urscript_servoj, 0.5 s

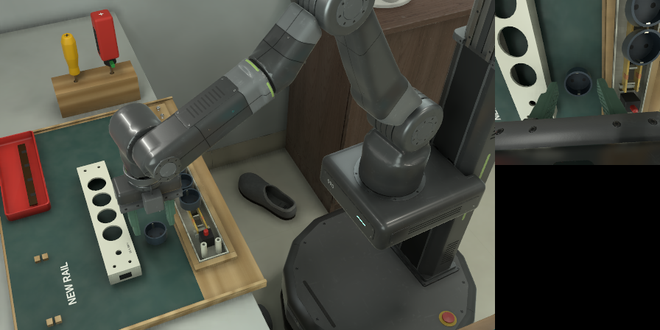R joints -7 41 70 0 69 101, 629 3 60, 0 0 -100, -100 8 0, 54. Torso joints 302. Camera 789 701 910, -32 -63 -71, -89 45 0
servoj([-0.1202, 0.7155, 1.2197, -0.0003, 1.2002, 1.7669])
rq_move(129)
set_torso([0.302])

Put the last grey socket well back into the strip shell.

servoj([-0.1211, 0.7313, 1.2370, 0.0003, 1.1654, 1.7672])
